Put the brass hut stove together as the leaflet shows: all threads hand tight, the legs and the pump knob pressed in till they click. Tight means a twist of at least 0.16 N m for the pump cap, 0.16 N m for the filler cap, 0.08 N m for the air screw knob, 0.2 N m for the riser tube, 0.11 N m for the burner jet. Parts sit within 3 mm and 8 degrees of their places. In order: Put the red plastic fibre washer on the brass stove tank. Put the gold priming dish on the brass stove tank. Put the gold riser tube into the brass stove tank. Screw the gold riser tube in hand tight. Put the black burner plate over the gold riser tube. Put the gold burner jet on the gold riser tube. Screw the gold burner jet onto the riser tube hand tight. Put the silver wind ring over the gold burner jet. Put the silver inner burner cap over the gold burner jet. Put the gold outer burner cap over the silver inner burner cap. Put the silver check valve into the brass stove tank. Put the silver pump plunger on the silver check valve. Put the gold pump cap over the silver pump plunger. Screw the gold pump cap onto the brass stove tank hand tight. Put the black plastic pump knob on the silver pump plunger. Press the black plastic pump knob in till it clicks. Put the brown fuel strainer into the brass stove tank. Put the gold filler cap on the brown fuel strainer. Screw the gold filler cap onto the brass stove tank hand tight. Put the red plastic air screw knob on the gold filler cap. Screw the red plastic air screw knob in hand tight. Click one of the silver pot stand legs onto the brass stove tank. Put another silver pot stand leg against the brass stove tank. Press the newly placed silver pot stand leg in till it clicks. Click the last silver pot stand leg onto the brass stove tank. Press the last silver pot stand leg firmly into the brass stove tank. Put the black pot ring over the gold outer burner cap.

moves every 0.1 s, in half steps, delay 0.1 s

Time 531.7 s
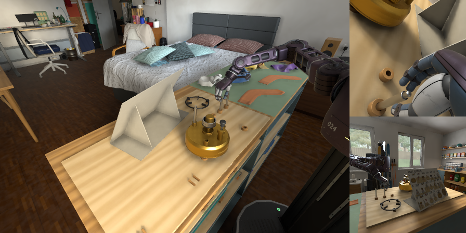C535 R565616458500600500414500449025t512520605i520558605m506558605r491534555l481534549e648555465

hold
Rt500506499i500496500m500495500l501499501
hold
Rt500506500i500496500m500495500
Ri500496500m500495500
Rt500503500i500496500m500495500
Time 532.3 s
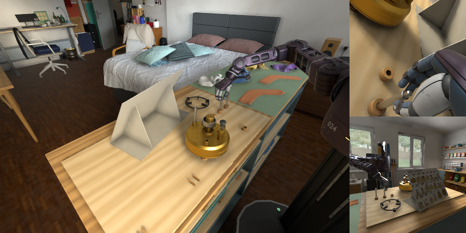C535 R565617458500600500414500449015t513526604i520554605m506553605r491534555l482533550e648555465

Rt500505500i500496500m500495500
Rt500505500i500496500m500494500
Rt500503500i500496500m500494500
Rt500499499i500495500m500500499
Ri500495500
